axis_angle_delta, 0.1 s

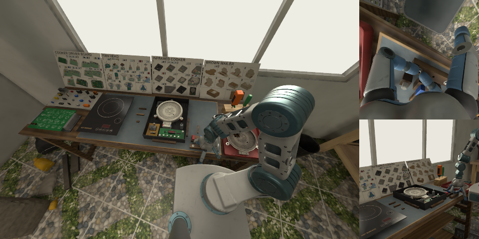R 314 18 19, 7 -2 -100, 34 94 0, 7, tips 0 -13 126, 108 0 150, 0 13 126, -112 0 148. Base. Head 3 55. Camera 12 167 761, 57 3 -82, 5 -100 0

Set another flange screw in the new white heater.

position: 0.0 0.0 0.4; rotation: 0.19 0.90 -0.38 0.3; gripper: 0.0; thumb: 0.0 0.2 -0.1; index: -0.7 0.0 0.4; middle: 0.0 -0.4 -0.3; ring: 0.7 0.0 0.5
base: 0.0 0.0 0.0
head: -0.1 -0.1
